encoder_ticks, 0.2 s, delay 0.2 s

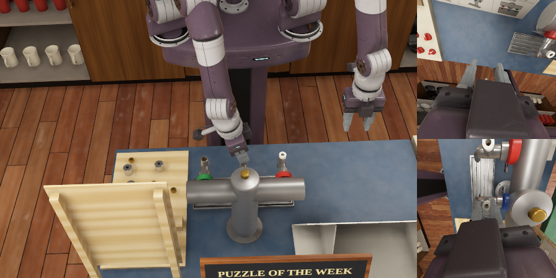R joints -22 34 30 97 40 23 -117, 386 7 243, -8 24 -97, 98 21 -2, 18. L joints 23 16 27 113 -1 24 -23, 353 315 317, -1 0 -100, -1 -100 0, 44. Torso joints 839. Base. Camera 1235 -33 1326, -64 -4 -76, 0 100 -5
1793,2431,2392,3147,2508,2312,712,18,2312,2231,2361,3333,2041,2318,1783,44,839,0,0,2048

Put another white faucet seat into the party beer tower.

1794,2430,2392,3148,2506,2313,713,33,2313,2230,2361,3333,2041,2318,1782,44,839,0,0,2048
